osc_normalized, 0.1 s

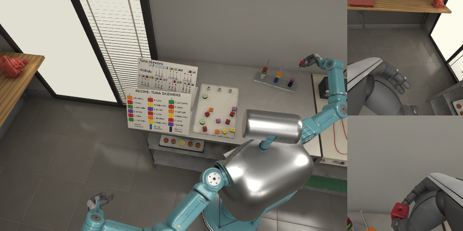R 467 -707 245, 51 39 -76, 60 -80 0, 12, tips 15 27 124, 16 64 125, 6 44 63. L 218 684 340, 37 -64 -67, -52 -74 42, 36, tips 15 -21 125, 21 -72 126, 4 -72 125. Base. Camera -176 470 1433, 49 -19 -85, -45 -89 -6

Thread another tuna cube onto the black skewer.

[-0.001, 0.002, -0.032, 0.000, 0.000, 0.000, 1.00, 0.000, 0.000, 0.000, 0.000, 0.000, 0.000, 0.000, 0.000, 0.000, 0.000, 0.000, 0.000, 0.000, 0.000, 0.000, 0.25, 0.000, 0.000, 0.000, 0.000, 0.000, 0.000, 0.000, 0.000, 0.000, 0.000, 0.000, 0.000]
